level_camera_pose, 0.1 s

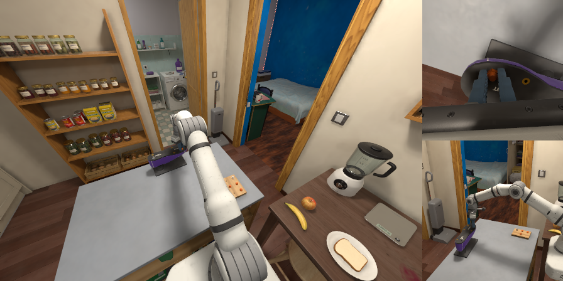R -206 640 747, 0 100 0, -59 0 -81, 15. Base. Camera 791, 0 61 79, 100 0 0
R449660437500600500441500419015 B500500500

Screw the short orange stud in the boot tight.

R449660437501600500421500438000
